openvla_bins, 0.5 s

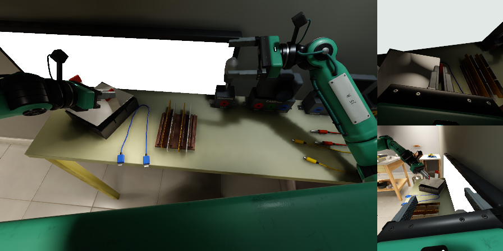R 124 -191 493, -98 -4 20, 12 -90 43, 110. L -254 -101 557, 43 -17 89, 86 37 -35, 7. Camera 545, 0 -56 -83

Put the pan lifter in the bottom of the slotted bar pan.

128 128 128 128 128 128 255 127 131 138 127 127 129 0
